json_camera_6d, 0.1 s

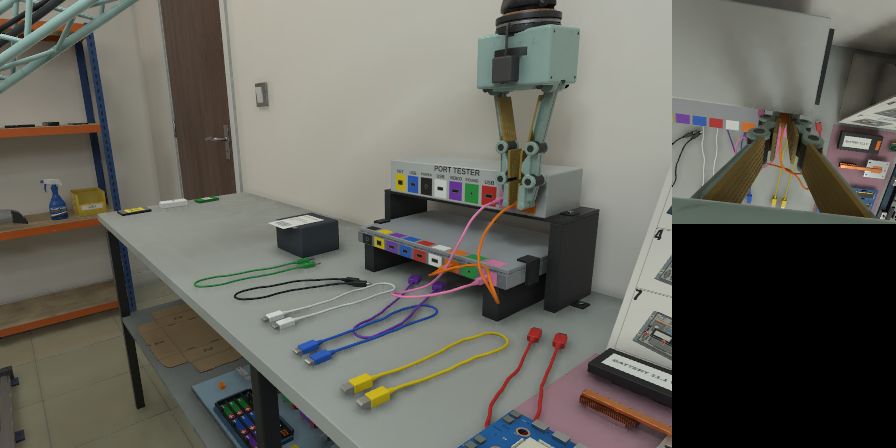R 292 -49 734, 5 97 25, 59 17 -79, 12. Camera 343, -4 -97 -25
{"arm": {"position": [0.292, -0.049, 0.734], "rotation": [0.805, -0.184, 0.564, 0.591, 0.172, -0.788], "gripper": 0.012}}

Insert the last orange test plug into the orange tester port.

{"arm": {"position": [0.290, -0.049, 0.733], "rotation": [0.806, -0.175, 0.566, 0.592, 0.182, -0.785], "gripper": 0.027}}
